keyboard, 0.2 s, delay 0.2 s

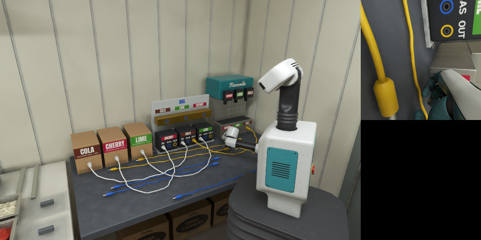R 370 748 1510, 55 73 40, -60 1 80, 14, tips 17 27 106, 17 67 107, 6 44 74, -10 41 66, -21 39 59. Base. Camera 753, 0 35 94, 100 0 0

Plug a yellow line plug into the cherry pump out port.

> d19 r11 w10 i1 e4 l1 x4 thumb 0 -1 0 index 0 -1 0
